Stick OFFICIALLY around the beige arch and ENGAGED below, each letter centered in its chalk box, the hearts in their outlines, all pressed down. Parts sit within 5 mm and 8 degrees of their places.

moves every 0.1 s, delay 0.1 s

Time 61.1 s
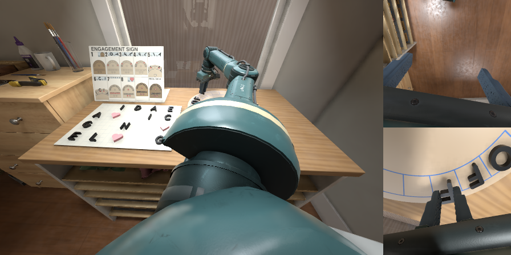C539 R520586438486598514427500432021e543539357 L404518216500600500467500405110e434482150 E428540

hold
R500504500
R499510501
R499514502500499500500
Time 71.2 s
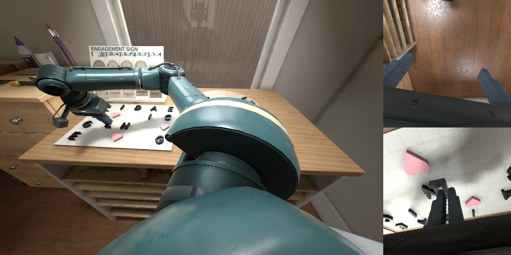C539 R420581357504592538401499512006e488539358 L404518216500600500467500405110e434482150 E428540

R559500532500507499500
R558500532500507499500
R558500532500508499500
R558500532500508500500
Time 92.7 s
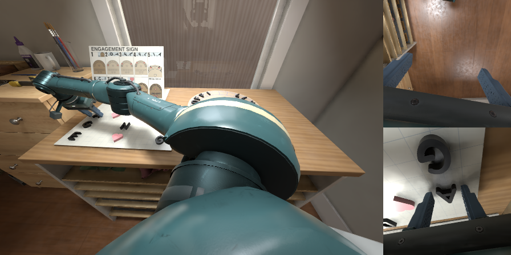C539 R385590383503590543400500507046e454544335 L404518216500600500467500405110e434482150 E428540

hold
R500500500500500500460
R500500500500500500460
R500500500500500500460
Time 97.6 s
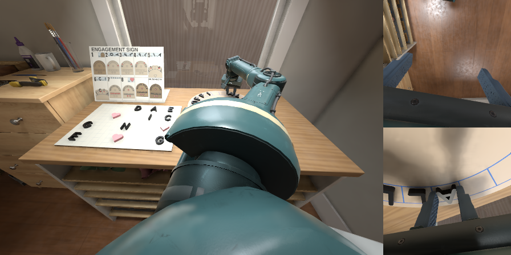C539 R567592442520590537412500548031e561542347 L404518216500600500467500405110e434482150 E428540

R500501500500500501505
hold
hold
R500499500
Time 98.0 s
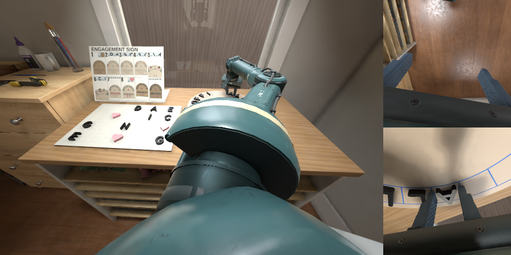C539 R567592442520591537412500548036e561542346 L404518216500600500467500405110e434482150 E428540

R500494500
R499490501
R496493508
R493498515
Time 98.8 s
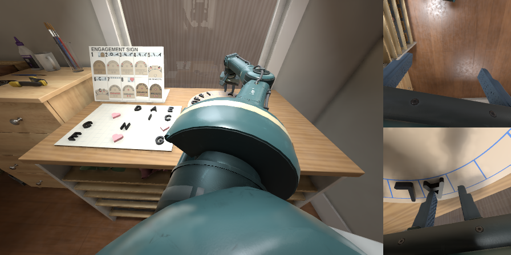C539 R565590447520591537412500548036e554541351 L404518216500600500467500405110e434482150 E428540

hold
R500505500
R500495500
R500485500
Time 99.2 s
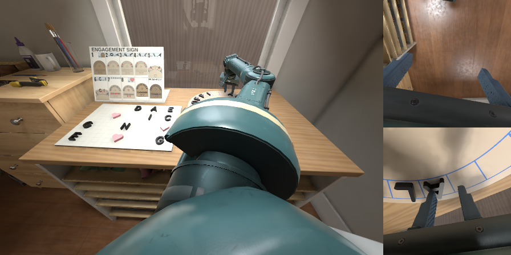C539 R565590447520590538412500547036e555541351 L404518216500600500467500405110e434482150 E428540

R500485499
hold
hold
hold
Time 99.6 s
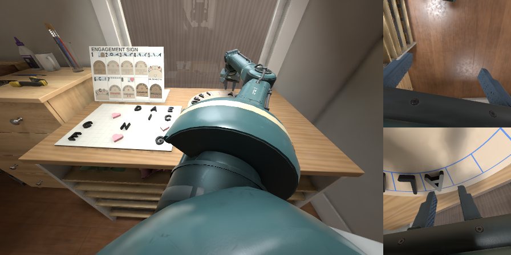C539 R565586446520591537412500548036e555540351 L404518216500600500467500405110e434482150 E428540

R493495495500500500480
R484490488500499499500
R473489479500497499500
R463490472499496500500
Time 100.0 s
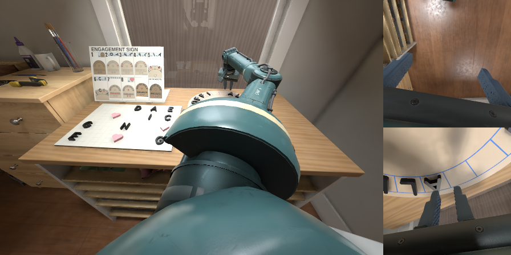C539 R560583443520590538411500547019e557540349 L404518216500600500467500405110e434482150 E428540

R455494467499495500500
R450498463499494500500
R449501461499493500500e510502492
R448501461499493501500e505503496
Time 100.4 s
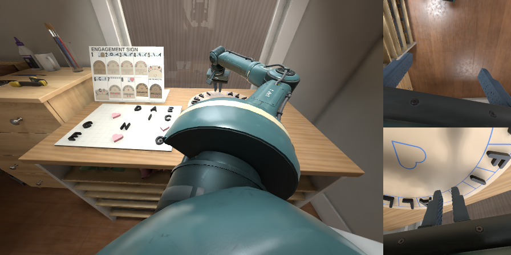C539 R542581431517591539408501540016e566538343 L404518216500600500467500405110e434482150 E428540

R447501461499492501500e501502499
R447501461499492501500
R447501461498492501500
R447501462498491500500
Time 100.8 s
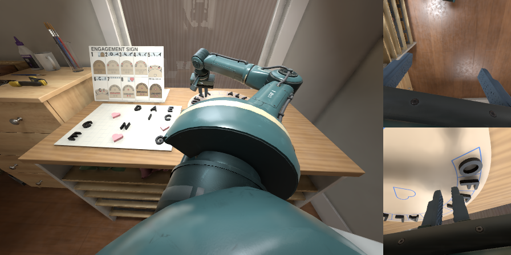C539 R516581412512591540404500528016e567539341 L404518216500600500467500405110e434482150 E428540

R447501462499491500500
R447501461499492500500
R448502461499493501500e475504518
R449504462499494501500
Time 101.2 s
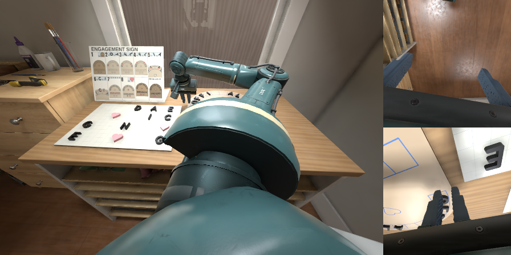C539 R493581395507592540401501516016e560538347 L404518216500600500467500405110e434482150 E428540

R454507466499495500500
R461510471499496500500
R471510479499497500500
R481508486
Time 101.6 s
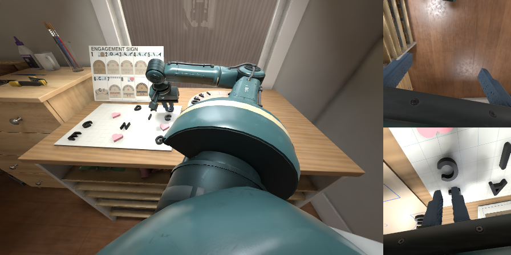C539 R474584382504592539400501509016e548539355 L404518216500600500467500405110e434482150 E428540

R490504493500499501500
R497501498500499501500
hold
R500500500
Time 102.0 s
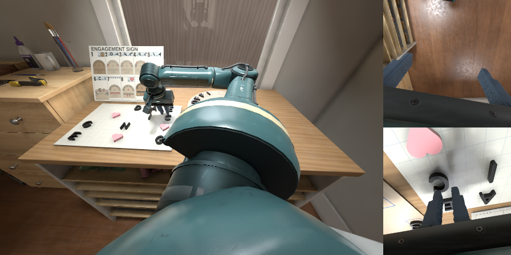C539 R470586379503592539400500508016e543540357 L404518216500600500467500405110e434482150 E428540

hold
R499504498
R499508497
R499511498
R500511499
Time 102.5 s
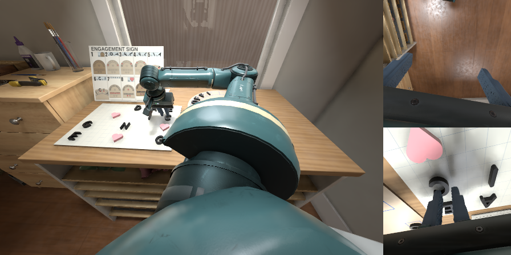C539 R470588378503592539400500508016e543540357 L404518216500600500467500405110e434482150 E428540

R500508499
hold
R500500500
hold
R500499500500500500484
hold
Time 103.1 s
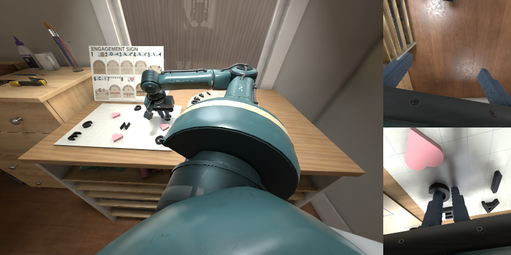C539 R470591378503592539400500508016e543540357 L404518216500600500467500405110e434482150 E428540

hold
hold
hold
R501495501
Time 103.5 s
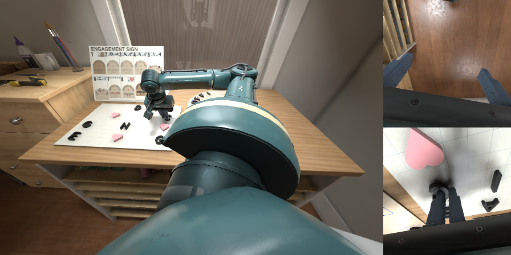C539 R470590378503592539400500508008e543540357 L404518216500600500467500405110e434482150 E428540

R503488504
R510480511
R519476519500499500500
R530482530
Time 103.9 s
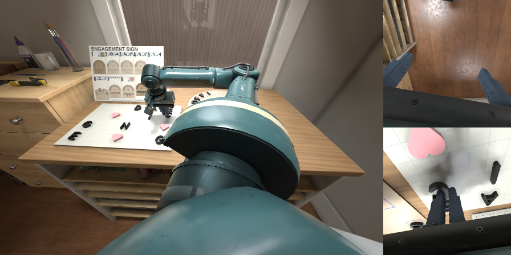C539 R472585380503592539400500507008e545539356 L404518216500600500467500405110e434482150 E428540

R538490539500498500500e529501485
R541496543500497500500e527501484
R541499543500496500500e523500485
R541500543500496500500e519500487
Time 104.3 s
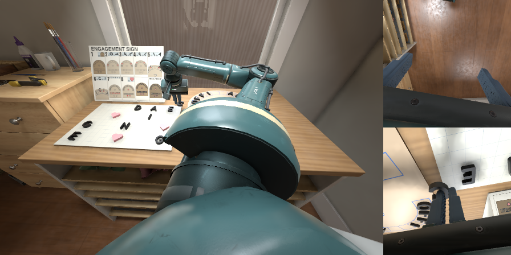C539 R487580395501592539400500504008e556539350 L404518216500600500467500405110e434482150 E428540

R542500543500495500500e515502489
R542500543500495500500
R541500543500496500500
R541500543500496500500
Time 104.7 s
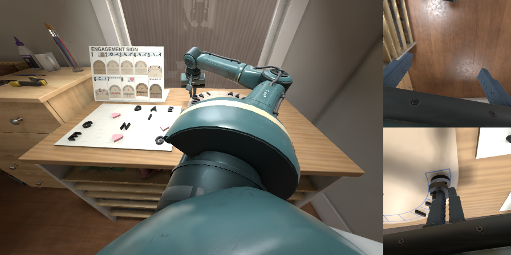C539 R506580414498592538400499497008e563540345 L404518216500600500467500405110e434482150 E428540

R541500544501496500500
R540502544501496500500
R539504543500496499500
R535509538500497499500
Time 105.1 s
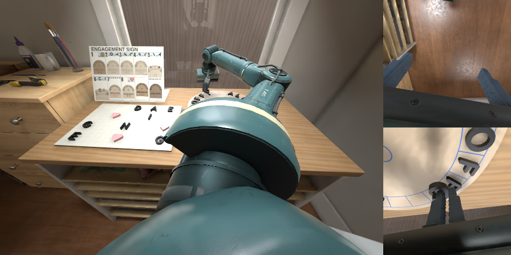C539 R525581433496592538400499491008e561539346 L404518216500600500467500405110e434482150 E428540

R530512533501498500500
R522511525
R514508516501499500500
R506504508
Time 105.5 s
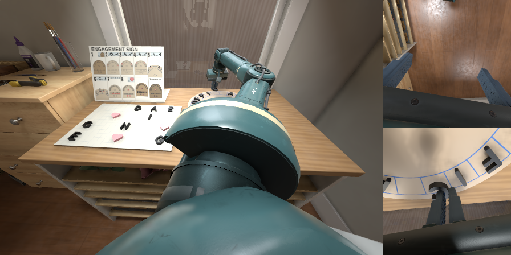C539 R539585447495592538401499488008e553540352 L404518216500600500467500405110e434482149 E428540

hold
hold
hold
R499501500501496500500
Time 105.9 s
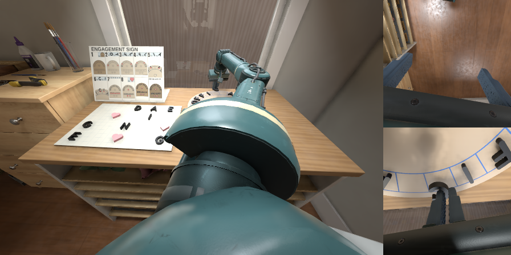C539 R541586449495592539401500488008e551540353 L404518216500600500467500405110e434482150 E428540

R498503501502492500500
R498508501503492501500
R498512500502494501500
R500513500
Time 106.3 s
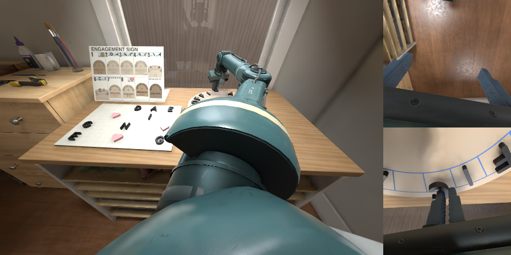C539 R540588449491591541402500479008e552541352 L404518216500600500467500405110e434482150 E428540

R500510500501499500500e501506499
R500505500
R500503500
hold
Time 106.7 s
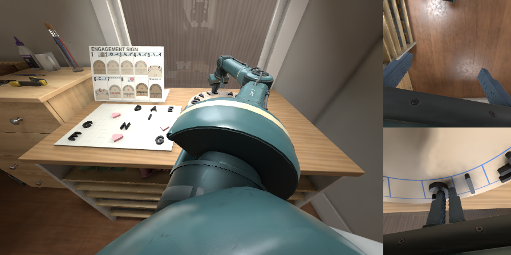C539 R540591449490590543403500477008e554542351 L404518216500600500467500405110e434482150 E428540

hold
R500501500500500500500
hold
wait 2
R500500500500500500500
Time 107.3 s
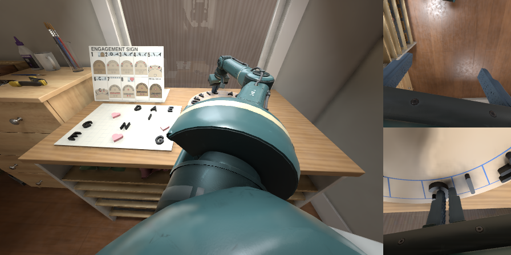C539 R540591449490590543403500476008e554542351 L404518216500600500467500405110e434482150 E428540

hold
hold
hold
R500500500500500500510
R500500500500500500507
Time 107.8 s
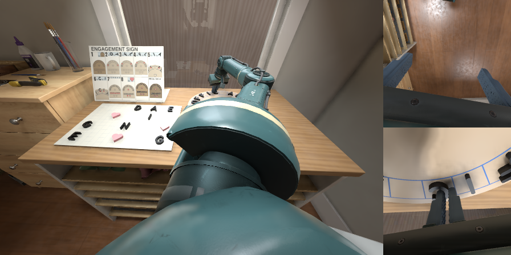C539 R540591449490590543403500477007e554542351 L404518216500600500467500405110e434482150 E428540

hold
hold
R500499500
R500495500499500500500
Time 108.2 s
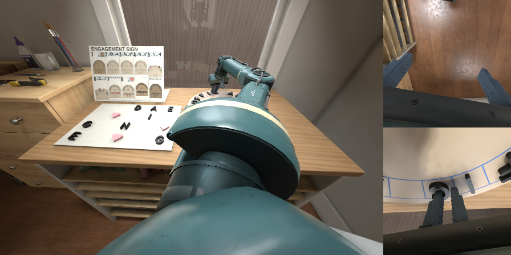C539 R540591449490590543403500477014e554542351 L404518216500600500467500405110e434482150 E428540

R500492501
R504495505499500500500
R507499507
R505502505
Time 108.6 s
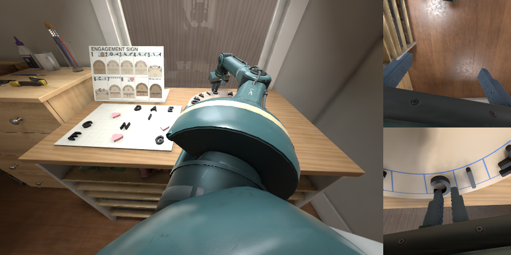C539 R542589450490590542403500477014e552542352 L404518216500600500467500405110e434482150 E428540

R502503502
R501506501
R500507500
R500507500
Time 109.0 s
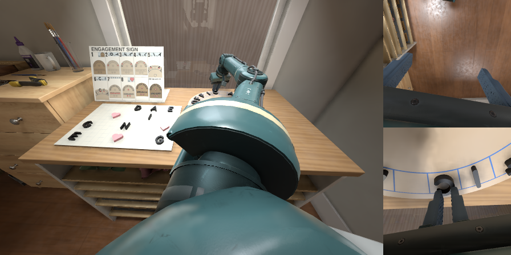C539 R542590452490590542403500477014e550542354 L404518216500600500467500405110e434482150 E428540

R500504500
R500494500
R500485500
R500486500
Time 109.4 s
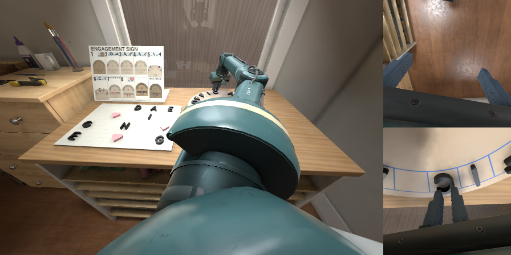C539 R542588451490590542403500477014e550542353 L404518216500600500467500405110e434482149 E428540

hold
hold
R500500500
R498498499500500500507
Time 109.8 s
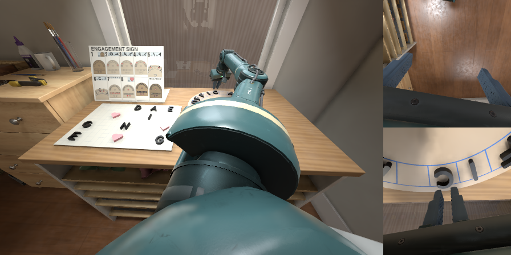C539 R542586451490590542403500477014e550541353 L404518216500600500467500405110e434482150 E428540

R492494494
R484490487500501499500
R474487478500502499500
R464488470500503500500
